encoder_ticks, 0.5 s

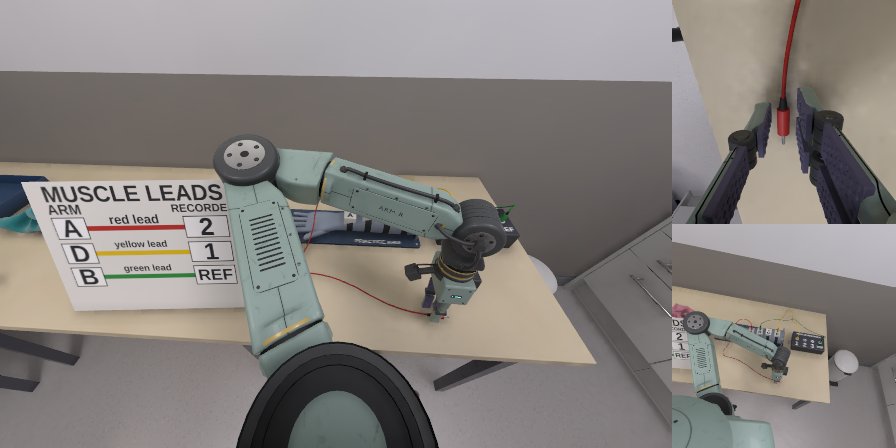R joints -30 105 85 138 -110 -78 -9, 442 -218 31, -11 -3 -99, 99 -13 -11, 21. Torso joints 602. Base. Camera 236 1 531, 68 1 -73, 1 -100 0
1710,3248,3020,3614,802,1160,1942,21,602,0,0,2048

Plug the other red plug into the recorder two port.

1714,3240,3038,3618,821,1168,1934,0,602,0,0,2048
